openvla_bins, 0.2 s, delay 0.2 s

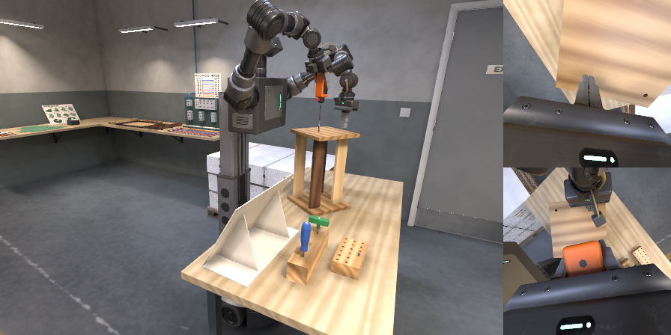R 320 -366 1236, 36 79 50, 55 25 -80, 42. L 450 -205 1348, -1 95 30, -45 -27 85, 0. Base. Camera 636, 1 -95 -30

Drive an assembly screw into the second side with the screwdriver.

125 133 127 129 127 130 74 128 128 128 128 128 128 12 128 128 128
